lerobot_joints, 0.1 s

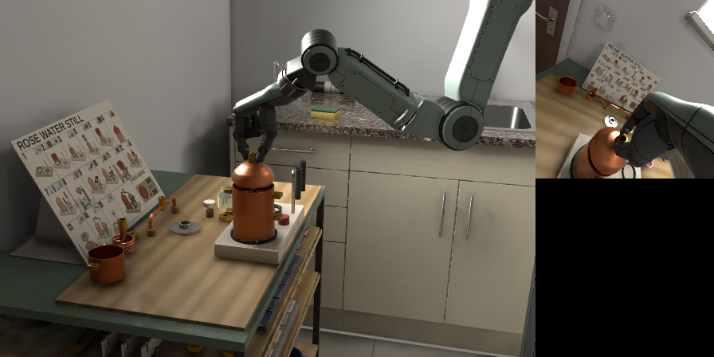R joints -28 8 116 -27 -92 35, 573 169 1093, 6 -2 -100, 96 -27 6, 3, tips 20 40 148, 21 71 150, 8 54 76, -14 51 67. Torso joints 838. Base. Camera 222 1445 1504, 23 -91 -33, -97 -24 1
{"j1.pos": -27.8, "j2.pos": 8.5, "j3.pos": 115.5, "j4.pos": -26.7, "j5.pos": -91.9, "j6.pos": 34.7, "grip.pos": 3, "thumb_x.pos": 20.2, "thumb_y.pos": 40.0, "thumb_z.pos": 148.2, "index_x.pos": 21.2, "index_y.pos": 71.1, "index_z.pos": 149.9, "middle_x.pos": 8.1, "middle_y.pos": 53.8, "middle_z.pos": 75.8, "ring_x.pos": -13.5, "ring_y.pos": 51.3, "ring_z.pos": 66.9, "t1.pos": 837.6, "forward.pos": 0.0, "left.pos": 0.0, "turn_left.pos": 0.0}

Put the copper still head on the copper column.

{"j1.pos": -27.7, "j2.pos": 7.7, "j3.pos": 115.7, "j4.pos": -26.5, "j5.pos": -90.7, "j6.pos": 35.2, "grip.pos": 0, "thumb_x.pos": 24.1, "thumb_y.pos": 64.0, "thumb_z.pos": 139.2, "index_x.pos": 25.3, "index_y.pos": 47.6, "index_z.pos": 140.5, "middle_x.pos": 8.0, "middle_y.pos": 53.3, "middle_z.pos": 76.5, "ring_x.pos": -13.5, "ring_y.pos": 51.0, "ring_z.pos": 67.5, "t1.pos": 837.7, "forward.pos": -0.1, "left.pos": 0.0, "turn_left.pos": 0.0}
